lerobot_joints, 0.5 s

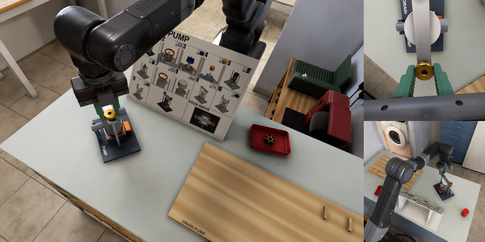R joints 7 57 40 0 84 -62, 734 -145 203, 0 0 -100, -83 56 0, 28. Torso joints 539. Base. Camera 962 153 646, -55 -22 -80, -48 88 9
{"j1.pos": 6.7, "j2.pos": 56.7, "j3.pos": 39.7, "j4.pos": 0.0, "j5.pos": 83.5, "j6.pos": -62.4, "grip.pos": 26, "t1.pos": 538.8, "forward.pos": 0.0, "left.pos": 0.0, "turn_left.pos": 0.0}

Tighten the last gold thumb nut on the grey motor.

{"j1.pos": 6.7, "j2.pos": 56.8, "j3.pos": 39.7, "j4.pos": 0.0, "j5.pos": 83.6, "j6.pos": 5.6, "grip.pos": 18, "t1.pos": 538.7, "forward.pos": 0.0, "left.pos": 0.0, "turn_left.pos": 0.0}
